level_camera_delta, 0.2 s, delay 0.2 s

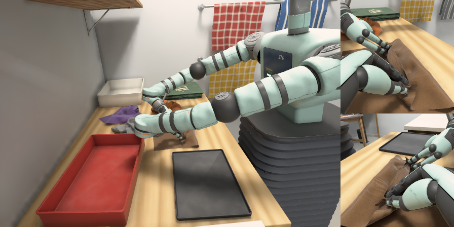R 19 449 843, 70 71 4, 5 0 -100, 0, tips 13 34 105, 19 41 105, 5 42 106. L 22 450 719, 71 71 4, 5 0 -100, 0, tips 11 -33 106, 18 -41 105, 4 -43 106. Base. Camera 1258, -2 43 90, 100 5 0

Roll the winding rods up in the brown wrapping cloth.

R500503500t503530485i496480490m499490494 L501502500t505468485i497519489m500511494 B500500500
